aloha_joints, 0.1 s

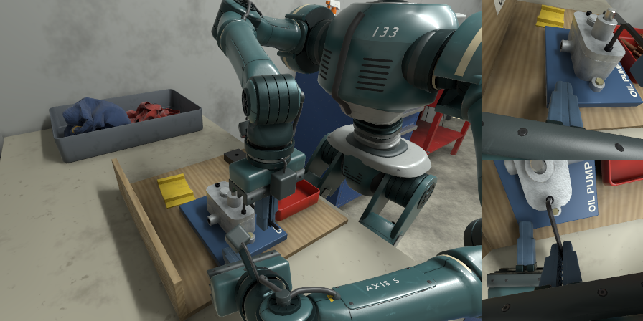R joints 102 -14 -110 61 -67 77 158, 451 134 112, -2 1 -100, -100 -3 2, 4. L joints 52 34 -58 63 -56 78 -93, 510 114 42, -18 -88 -44, -98 21 -2, 0. Torso joints 355. Base. Camera 676 396 432, -47 -72 -51, -84 55 1
[0.914, 0.600, -1.011, 1.097, -0.973, 1.362, -1.616, 0.00, 1.772, -0.242, -1.916, 1.064, -1.172, 1.337, 2.764, 0.03, 0.355, 0.000, 0.000, 0.000]

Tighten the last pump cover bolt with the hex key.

[0.907, 0.593, -1.033, 1.082, -1.004, 1.354, -1.616, 0.00, 1.767, -0.254, -1.930, 1.009, -1.157, 1.343, 2.877, 0.00, 0.354, 0.000, 0.000, 0.000]
